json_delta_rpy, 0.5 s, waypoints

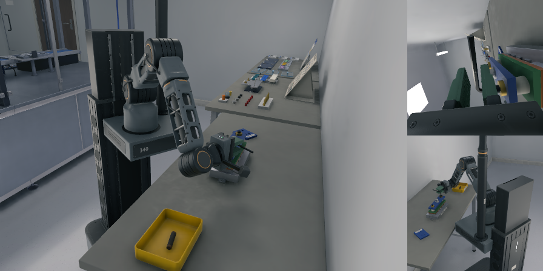R 518 103 135, -19 98 -5, 0 -5 -100, 20. Base. Camera 1076 -477 520, -71 57 -41, 60 79 6

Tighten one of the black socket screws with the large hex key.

{"arm": {"position": {"x": -2.2, "y": 4.0, "z": 7.4}, "rotation": {"roll": -48.1, "pitch": -8.3, "yaw": 3.7}}}
